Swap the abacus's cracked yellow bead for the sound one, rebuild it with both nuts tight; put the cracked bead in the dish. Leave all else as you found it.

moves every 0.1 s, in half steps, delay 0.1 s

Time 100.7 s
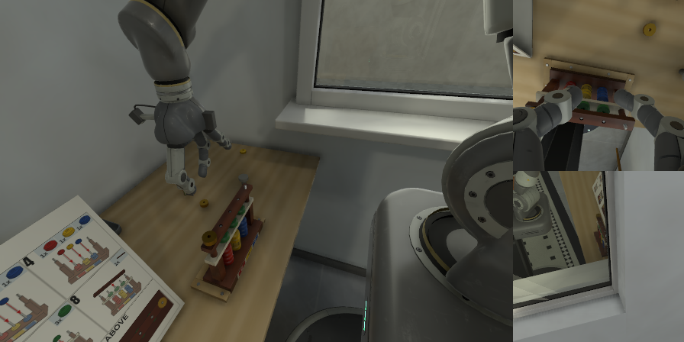C536 R466576345500600500547500588037t500469676i530625657m500529678r470625657e536443317

R522500439500588500500
R521500438500588500500
R519500437499590499500
R519500439499588499500
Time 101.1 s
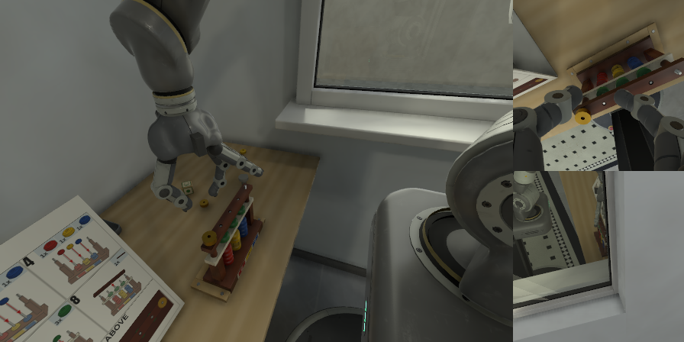C536 R470576333500600501588500547037t500469676i530625657m500529678r470625657e538440306

R520500445500580500500
R516500452500568500500
R512500465500550500500
R507500480500530500500
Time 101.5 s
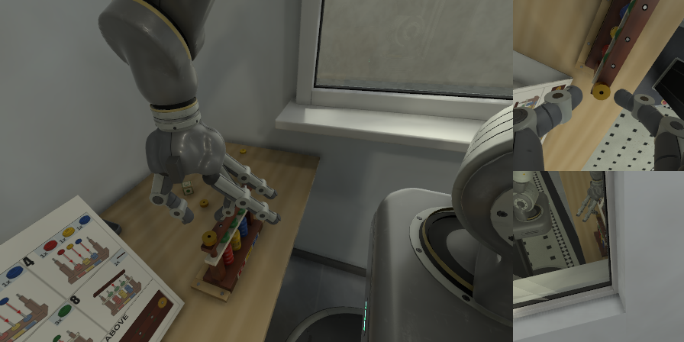C536 R474576321500600501600500491037t500469676i530625657m500529678r470625657e541438299

R502500491497514500500
hold
R500500500500500500500
hold
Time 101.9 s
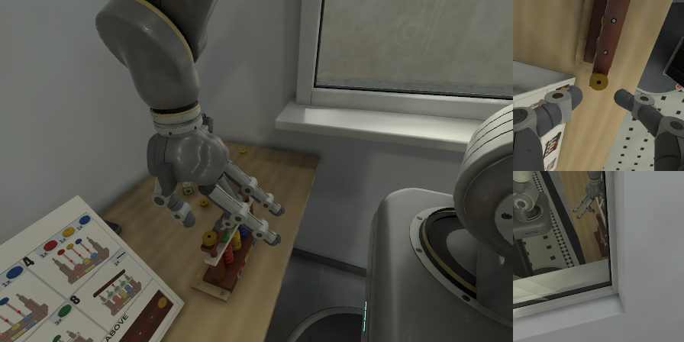C536 R474576319500600500598500481037t500469676i530625657m500529678r470625657e542438298

hold
R500502500500492500500
R500506500500484500500
R501512501500470500500
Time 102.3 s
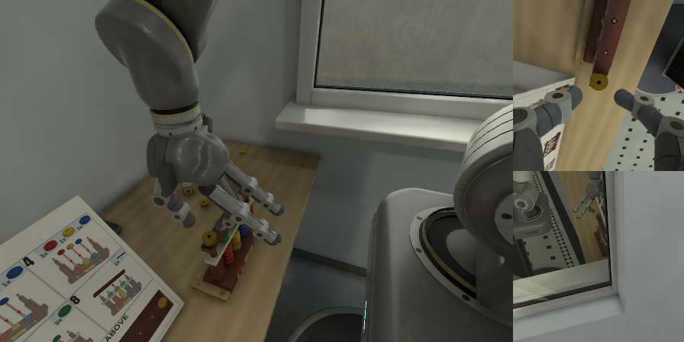C536 R474577319500600500599500485037t500469676i530625657m500529678r470625657e541438299

R501518501500460500500e491504519
R501526501500464500500
R501532501500474500500
R501532499500486500500
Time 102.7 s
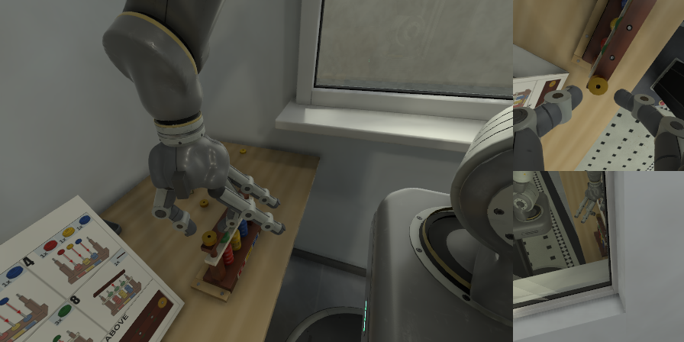C536 R475581320500600500599500511037t500469676i530625657m500529678r470625657e538439303

R500526500
R500514500500500500500
hold
hold
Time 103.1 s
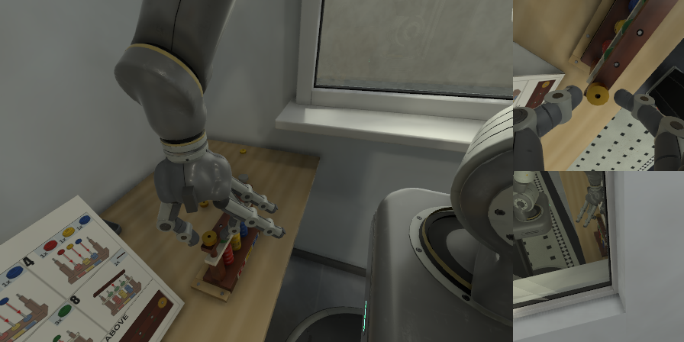C536 R475586319500600500599500515037t500469676i530625657m500529678r470625657e536440305

Rt500504500m500497500
Rt500511500m500489500
Rt500508500m500493500
Rt500504499i500499501m500495499r500499501
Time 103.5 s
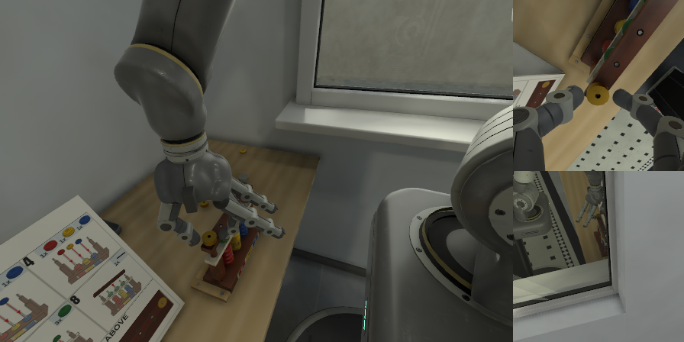C536 R475586319500600500599500515026t500474676i530625657m500523678r470625657e536440305

Rt500507497i500496503m500489496r500496504
Rt500513495i500492507m500481492r500492507
R500500500500494500500i500493506r500491507
R500500500500472500500t500514495i500492506m500481493r500492507
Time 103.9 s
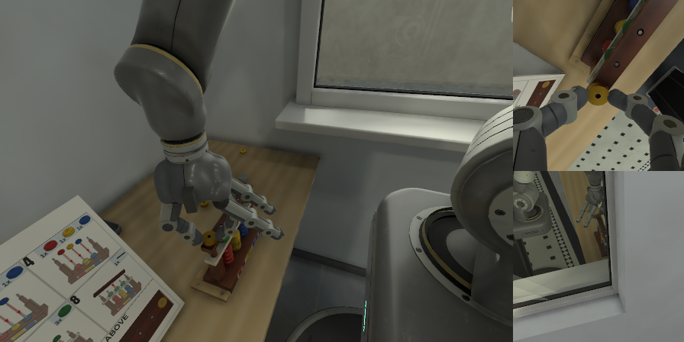C536 R475586319500600500599500516021t500476675i530619662m500520677r470619662e536440305

R501498501500446500500i500491506r500492506
R501498501500422500500i500493505r500492505
R500500500500406500500i500492505r500492505
R500500500500400500500i500492505e507502519
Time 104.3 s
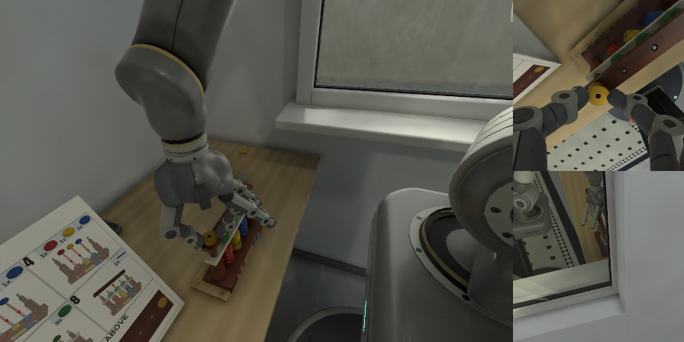C536 R475586320500600500575500566021t500477675i530609670m500521677r470607670e536441307

R500498500500398500500r500494503
R500498500500396500500i500495503m500480492r500494503
R499500499500394500500
R499500499500394500500r500494503
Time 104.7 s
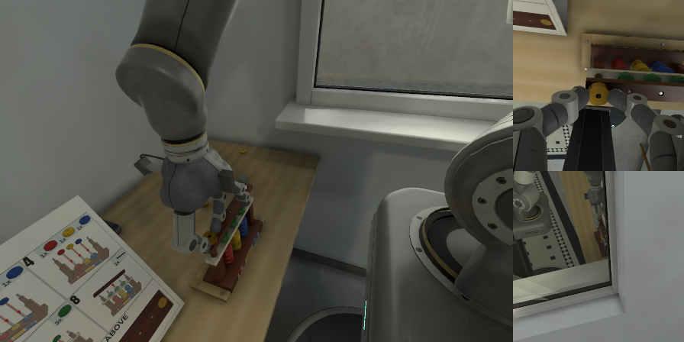C536 R475586320500600500515500599021t500477675i530602674m500521677r470601673e538441311

R500498500500394500500e509506526
R500500500500394500500
R499500499500394500500r500497501
R499498499500394500500
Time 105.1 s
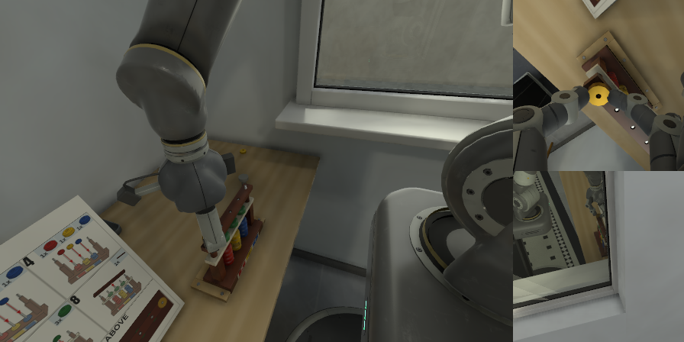C536 R475586320500600500438499579020t500477675i530601674m500521677r470596676e539442316

R499500499499394499500
R499500499499394499500e512514538
R499500499500392500500
R501500499500392500500
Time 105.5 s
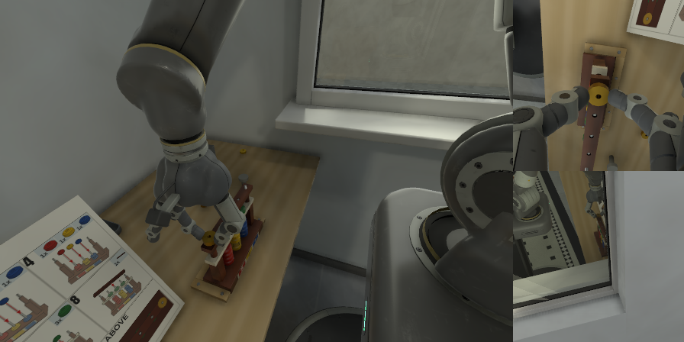C536 R474586320500600500400500509020t500477675i530601674m500521677r470594676e542445323

R500500497500394500500e512516543
R500500497500394500500
R501500499500394500500
R500500497500394500500
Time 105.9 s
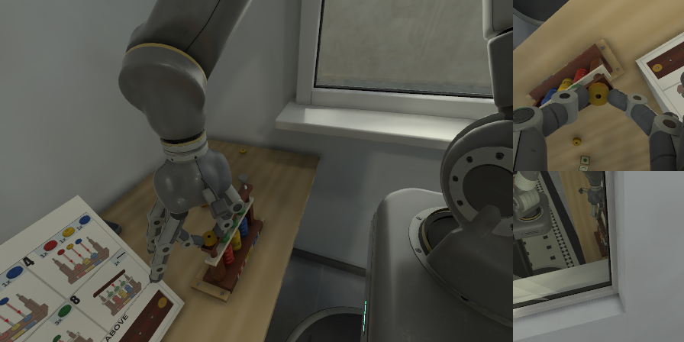C536 R474586320500600500426500433020t500477675i530601674m500521677r470594676e545448332

R501500499500394500500e511524548
R501500499500394500500
R501500499501392499500
R501500499501394499500
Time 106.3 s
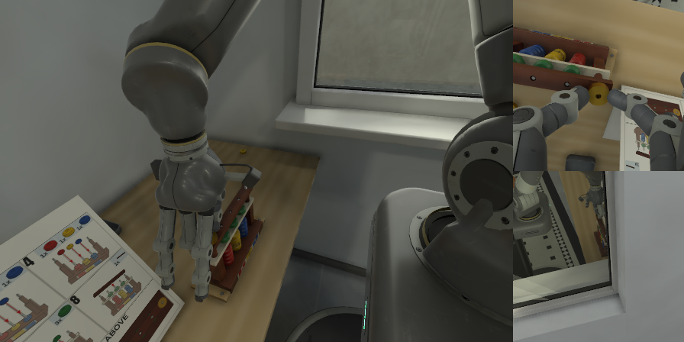C536 R474586320500600500498500400020t500477675i530601674m500521677r470594676e547453342

R501500499500398500500e511528539
R501500499500410500500
R501500499500426500500
R500500500500454500500
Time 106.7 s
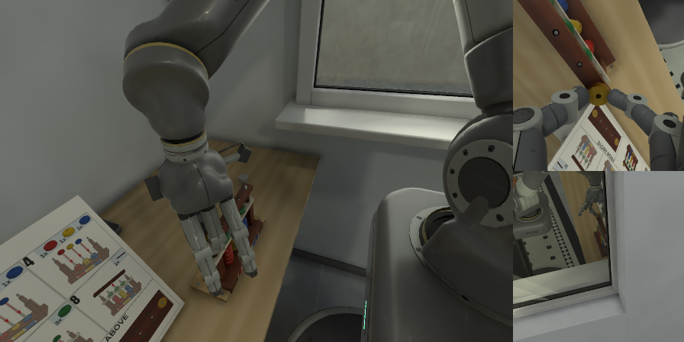C536 R475586319500600500565500424020t500477675i530601674m500521677r470594676e549458349

R500500500500482500500
hold
hold
R503500500500506500500t500509497m500487495
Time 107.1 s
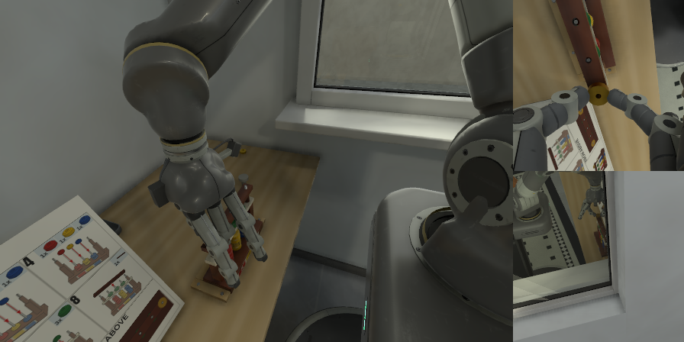C536 R474586319500600500576500435020t500477675i530601674m500520677r470594676e549459349

R503500500500512500500t500502499m500497499
R500500500500524500500t500499500m500501500
R500500500500542500500t500498500m500502500
R500500500500570500500t500497500m500503500
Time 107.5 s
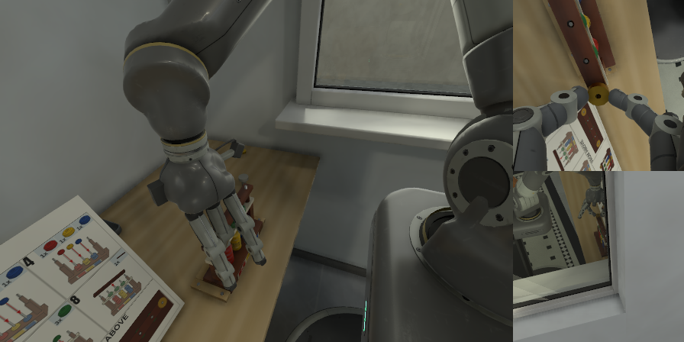C536 R475586319500600500566500424024t500475675i530601674m500522677r470594676e549457347

R501500499500592500500t500496500m500504500e493482475
R499500499500602500500
R500500500499604499500t500497500
R500498500500606500500t500499500i500507496m500501500r500509496
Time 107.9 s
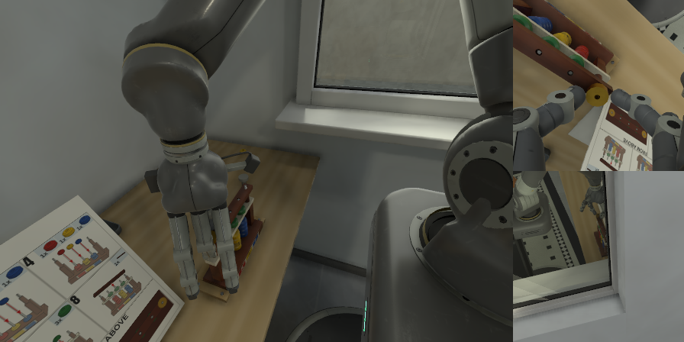C536 R475586319500600500501500400031t500472675i530601674m500526677r470594676e546453341

R500498500500608500500t500499500i500514491m500501500r500519490
R500500500500608500500t500499500i500518488m500502500r500519489
R499500501500608500500i500515489r500515490e491482462
R499500501499610501500i500510492r500511491
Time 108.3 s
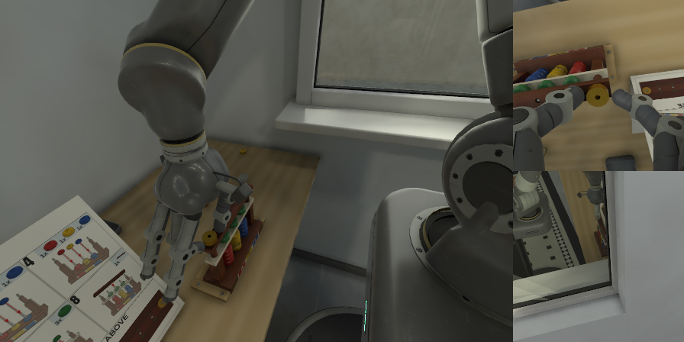C536 R475586319500600500427500431034t500470676i530616664m500527678r470613667e544447331

R500500500499612501500i500506495r500509492
R500498500500612500500r500506494
R500500500500610500500i500502498r500504497
R500500500500608500500e490490469
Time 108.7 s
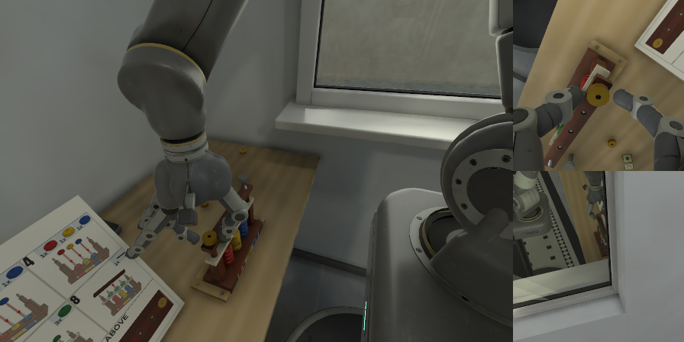C536 R474586319500600500401500510035t500470676i530624658m500528678r470623658e541444321

R500500500500608500500i500501499r500501500
R501500501500608500500
R500500500500608500500
R500498500500608500500
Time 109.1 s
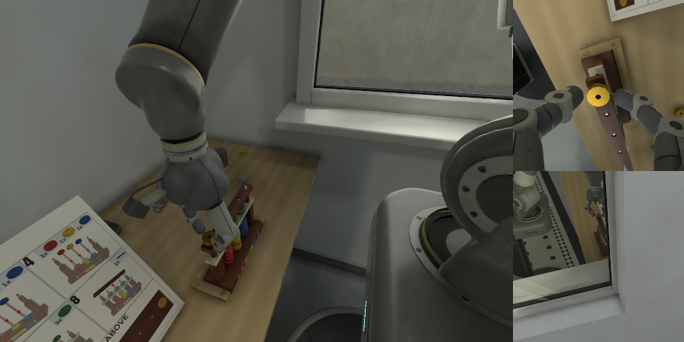C536 R475586320500600500441500581035t500470676i530625657m500528678r470623658e539442315

R500500500500606500500r500502498e495496482
R501500499500604500500
R501500499500602500500
R500500500500602500500
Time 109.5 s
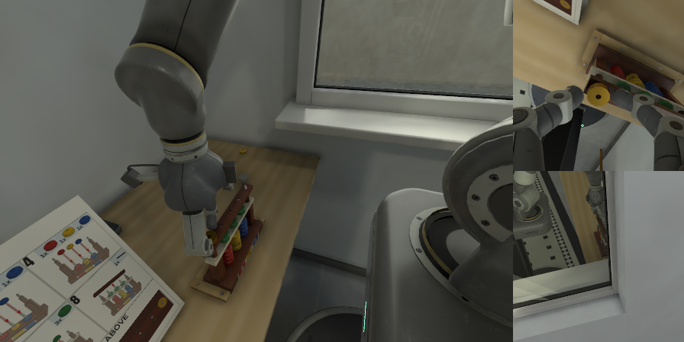C536 R475586320500600500518500598035t500470676i530625657m500528678r470623659e537441310

R500500500500604500500
R501500501500604500500
R500500500500602500500e497498489
R500500500501602499500
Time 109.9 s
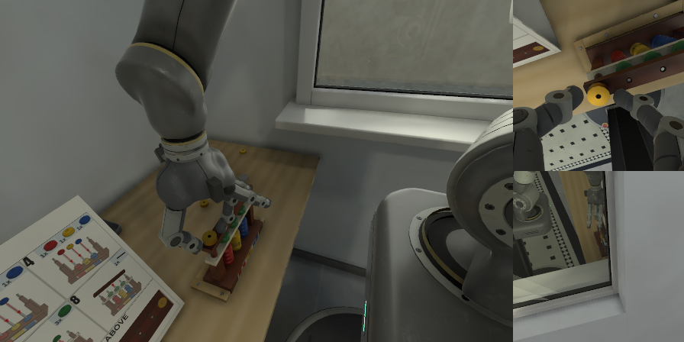C536 R475586319500600499588501548035t500470676i530625657m500528678r470623659e536441306

R500500500501598499500
R500500497500584500500
R501500499500562500500
R501500501500530500500
